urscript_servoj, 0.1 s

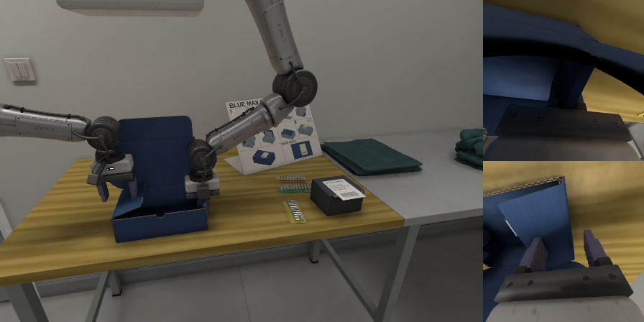R joints 10 35 -96 112 6 -75 -87, 76 -109 106, 0 3 -100, 2 -100 -3, 64. L joints 0 30 -84 95 3 -65 -96, 74 116 27, 0 0 -100, -1 100 0, 9. Torso joints 648. Base. Camera 775 89 480, -90 19 -40, 21 98 -1
servoj([0.1741, 0.6076, -1.6832, 1.9557, 0.1122, -1.3106, -1.5238]) # right
rq_move(81) # right
servoj([-0.0086, 0.5250, -1.4650, 1.6537, 0.0486, -1.1357, -1.6685]) # left
rq_move(231) # left
set_torso([0.648])
set_base([0.000, 0.000, 0.0000])

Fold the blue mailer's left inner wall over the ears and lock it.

servoj([0.1687, 0.5613, -1.6840, 1.8599, 0.1168, -1.2865, -1.5268]) # right
servoj([-0.0083, 0.5120, -1.4647, 1.6161, 0.0486, -1.1108, -1.6682]) # left
rq_move(236) # left
set_torso([0.647])
set_base([0.000, 0.000, -0.0003])
